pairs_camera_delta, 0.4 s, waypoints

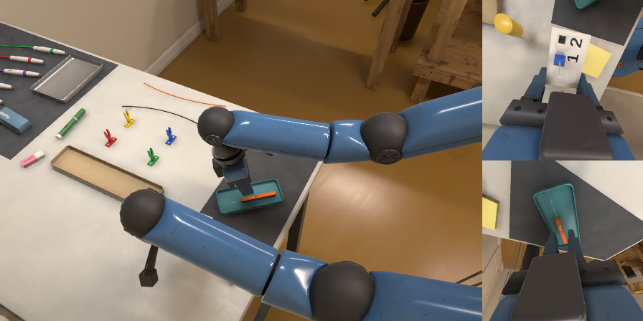R 11 59 935, 26 56 78, -15 -78 61, 22. L -119 175 814, 14 41 90, 91 30 -28, 59. Camera 1683, -3 -62 -78

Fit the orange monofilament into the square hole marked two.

R: position x=-1 y=+5 z=-5 rotation rx=-0.8 ry=-1.4 rz=-3.8 | L: position x=+0 y=-1 z=+0 rotation rx=+0.1 ry=+0.0 rz=+0.0 grip=-10
